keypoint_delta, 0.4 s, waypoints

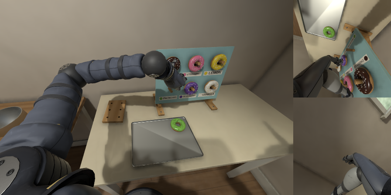R 563 61 128, 39 1 92, 92 3 -39, 96, tips 15 -12 123, 21 106 124, 4 106 125, -13 107 122, -28 104 102. L 141 243 440, 51 4 86, -30 -93 23, 94, tips 15 8 124, 24 -101 125, 7 -101 125, -10 -40 66, -21 -39 60. Head 24 42. Camera 533, 0 67 74, 100 0 0

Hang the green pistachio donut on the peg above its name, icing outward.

R500500501 L524527455463592528498538468t500500500i500500500m500500500r500500500l500500500 E499500
